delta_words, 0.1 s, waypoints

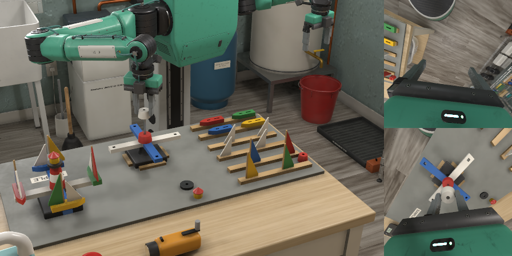R -143 809 1582, 0 100 0, 97 0 -26, 36. L 471 739 2001, 0 100 1, 78 -1 62, 110. Base. Camera 1833, 0 48 88, 100 -1 0

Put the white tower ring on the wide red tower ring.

R down 44 tipaway 0 close 10 L right 0 tipaway 0 B500500500
